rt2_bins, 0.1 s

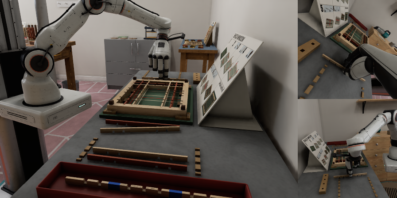R 457 451 12, 1 -1 -100, 31 -95 1, 1, tips 22 56 176, 33 78 178, 9 78 177, -14 57 90, -30 56 81. Camera 929 -645 314, -43 84 -34, 89 46 0

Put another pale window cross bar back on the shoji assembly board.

0 128 128 134 128 128 128 255 128 128 128 128 128 128 128 128 128 128 128 127 128 128 127
